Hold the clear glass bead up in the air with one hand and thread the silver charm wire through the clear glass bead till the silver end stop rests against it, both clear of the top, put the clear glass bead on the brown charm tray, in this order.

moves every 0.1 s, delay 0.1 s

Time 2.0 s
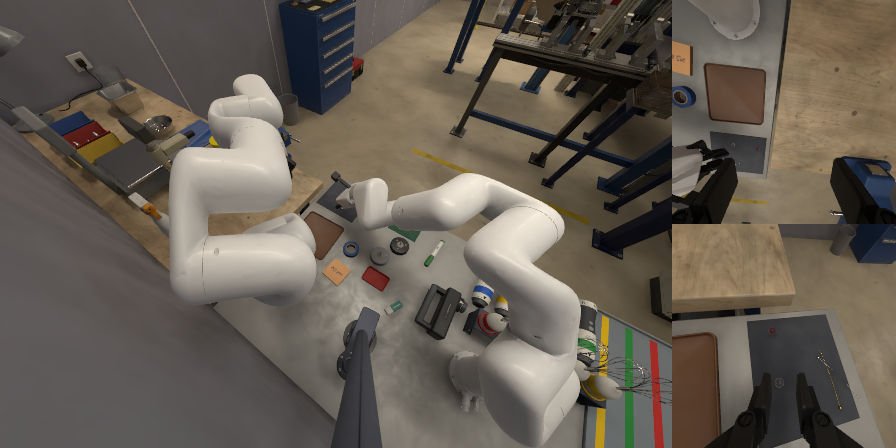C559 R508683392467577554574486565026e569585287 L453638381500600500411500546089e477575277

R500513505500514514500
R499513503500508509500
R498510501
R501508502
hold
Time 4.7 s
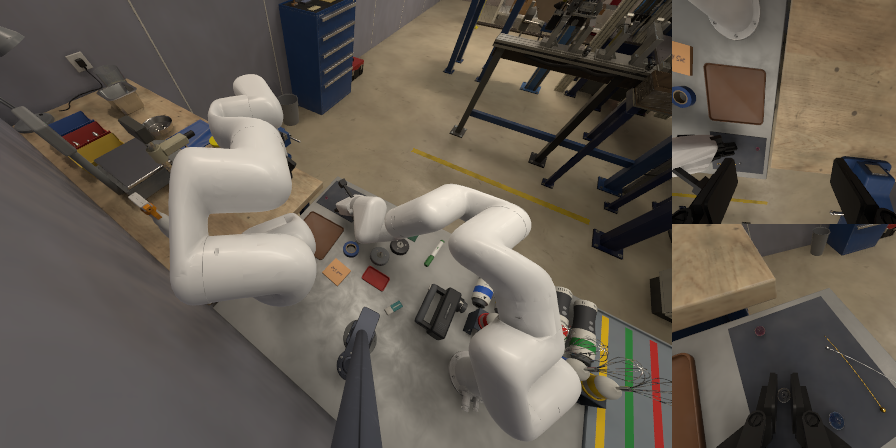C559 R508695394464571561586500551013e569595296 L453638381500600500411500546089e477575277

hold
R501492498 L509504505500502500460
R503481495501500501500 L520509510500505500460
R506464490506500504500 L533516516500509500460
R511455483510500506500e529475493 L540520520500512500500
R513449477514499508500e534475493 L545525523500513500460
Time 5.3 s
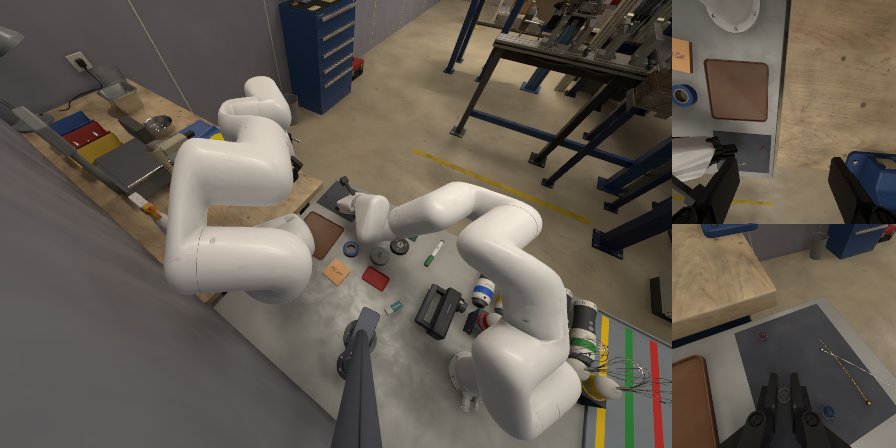C559 R510688392463569563586500551013e572590294 L460641385500600500414500551083e475573279

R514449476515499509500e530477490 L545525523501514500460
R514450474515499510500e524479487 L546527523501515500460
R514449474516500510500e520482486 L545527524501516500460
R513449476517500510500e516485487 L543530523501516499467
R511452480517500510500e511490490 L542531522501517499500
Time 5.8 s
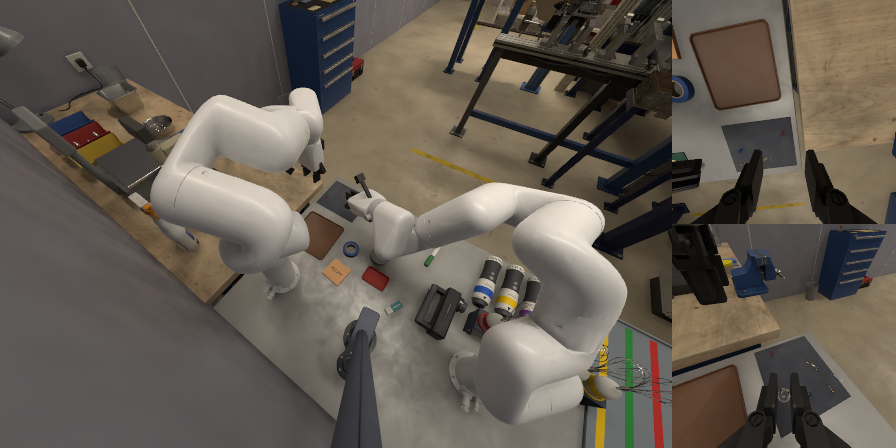C559 R517662380455545577586500551013e585578288 L482654396499600499429500571039e469565294

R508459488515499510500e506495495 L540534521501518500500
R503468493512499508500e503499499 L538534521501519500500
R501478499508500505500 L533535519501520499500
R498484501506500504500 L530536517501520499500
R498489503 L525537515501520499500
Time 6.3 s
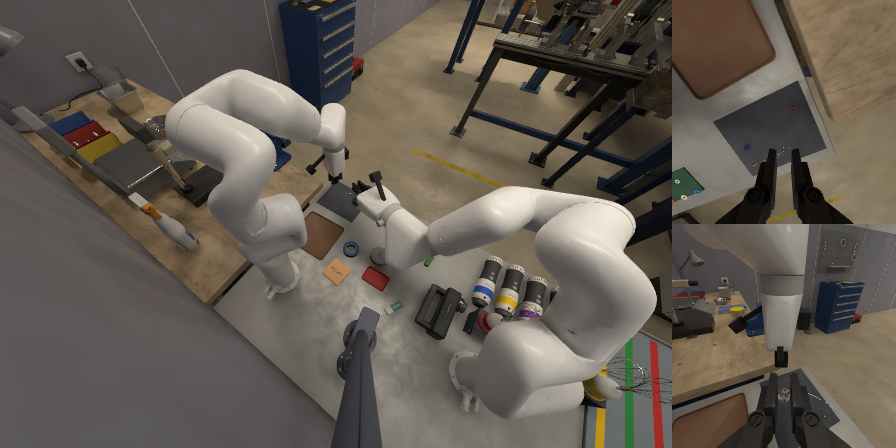C559 R520644374450521584586500551013e588575284 L501670406499600499454501589015e462560321

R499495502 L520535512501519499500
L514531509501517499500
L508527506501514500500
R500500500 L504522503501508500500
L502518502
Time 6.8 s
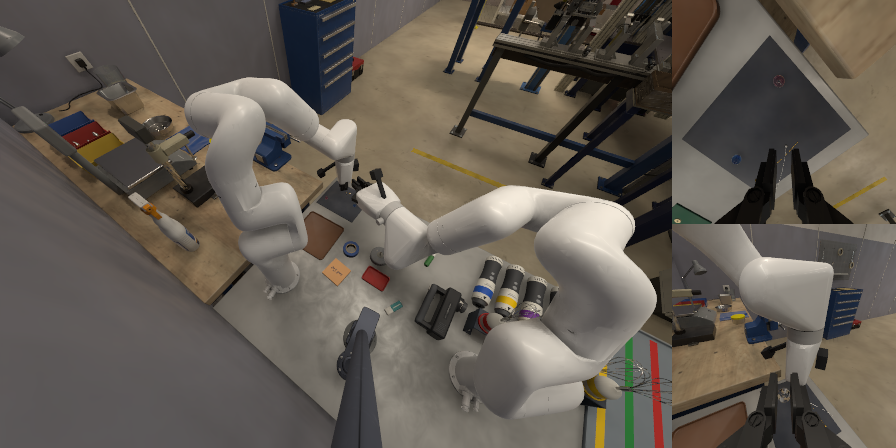C559 R520641375449517585586500551013e588575284 L510686412500600499483501599015e454566346

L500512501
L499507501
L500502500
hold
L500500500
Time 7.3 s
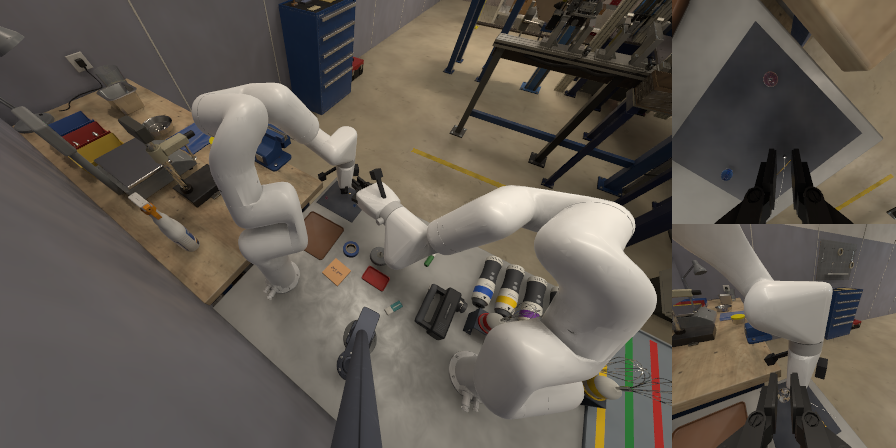C559 R520641375449517585586500551013e588575284 L511692412500600500486500599015e454568351

hold
hold
L499504500500500500494
L499509500
L499512500
L500509501
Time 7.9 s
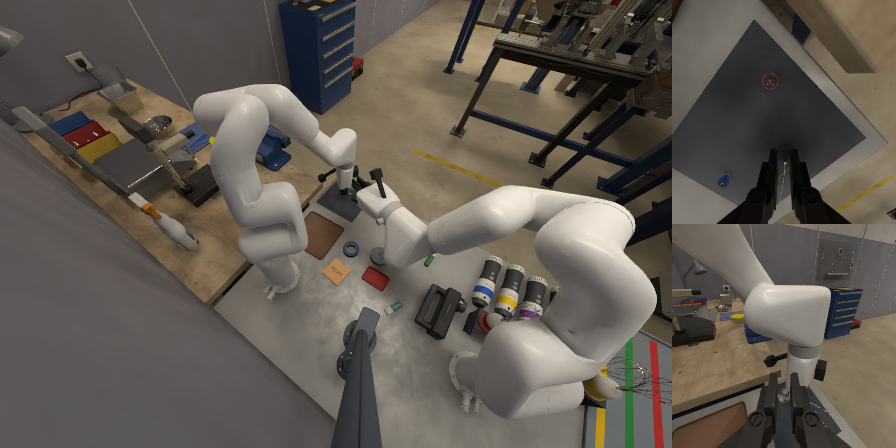C559 R520641375449517585586500551013e588575284 L510694412500600500486500599009e454569352

L499506501
L500504499
L500503499
L500503499
L499502500
